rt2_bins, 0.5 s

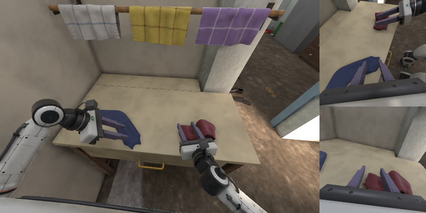R 470 -86 844, 92 22 -34, 23 -97 0, 57. L 389 192 878, 28 -50 -82, -87 -49 0, 44. Base. Head 6 49. Camera 148 8 1339, 66 7 -75, 10 -100 0

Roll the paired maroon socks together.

0 129 130 102 128 126 126 142 128 128 128 128 128 128 168 128 128 128 128 128
